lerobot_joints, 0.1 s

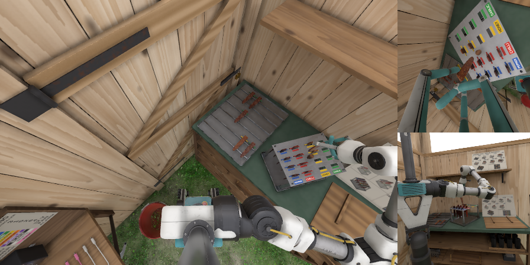R joints 119 116 -74 118 -89 104 49, 294 -550 336, 46 -10 -88, -55 75 -37, 44, tips 0 -19 200, -38 -22 122, -19 13 200. Torso joints 392. Base. Camera 49 -13 1034, 42 0 -91, -1 -100 -1
{"j1.pos": 119.3, "j2.pos": 116.4, "j3.pos": -74.1, "j4.pos": 117.9, "j5.pos": -88.8, "j6.pos": 104.5, "j7.pos": 49.3, "grip.pos": 25, "thumb_x.pos": 0.0, "thumb_y.pos": -18.7, "thumb_z.pos": 199.8, "index_x.pos": -37.8, "index_y.pos": -22.3, "index_z.pos": 121.8, "middle_x.pos": -19.1, "middle_y.pos": 12.7, "middle_z.pos": 200.5, "t1.pos": 391.6, "forward.pos": 0.0, "left.pos": 0.0, "turn_left.pos": 0.0}

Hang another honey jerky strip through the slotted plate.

{"j1.pos": 112.8, "j2.pos": 123.6, "j3.pos": -71.4, "j4.pos": 113.5, "j5.pos": -87.0, "j6.pos": 99.2, "j7.pos": 34.0, "grip.pos": 17, "thumb_x.pos": 0.0, "thumb_y.pos": -16.4, "thumb_z.pos": 199.9, "index_x.pos": -37.6, "index_y.pos": -22.3, "index_z.pos": 121.6, "middle_x.pos": -16.0, "middle_y.pos": 9.5, "middle_z.pos": 199.5, "t1.pos": 390.7, "forward.pos": 0.0, "left.pos": 0.1, "turn_left.pos": 0.0}
